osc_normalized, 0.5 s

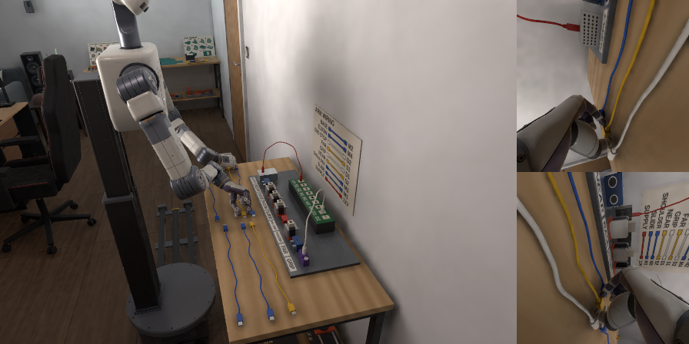R 384 -158 12, 1 -70 -71, 100 -2 3, 11, tips 13 29 124, 15 65 126, 6 44 74, -10 40 66, -21 39 59. L 382 249 13, 5 70 -71, -100 4 -4, 11, tips 14 -28 124, 15 -65 125, 7 -43 74, -10 -40 66, -21 -39 59. Base. Camera 211 -1336 850, 18 86 -48, 97 -22 -4

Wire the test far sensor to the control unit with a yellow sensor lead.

[0.000, 0.002, 0.002, 0.000, 0.000, 0.000, 0.75, 0.007, -0.002, -0.005, 0.000, 0.000, 0.000, 0.000, 0.000, 0.000, 0.000, 0.000, 0.000, 0.000, 0.000, 0.000, 0.003, 0.013, 0.003, 0.000, 0.000, 0.000, 0.77, 0.006, -0.003, -0.001, 0.000, 0.000, 0.000, 0.000, 0.000, 0.000, 0.000, 0.000, 0.000, 0.000, 0.000, 0.000, 0.000, 0.000, 0.000]
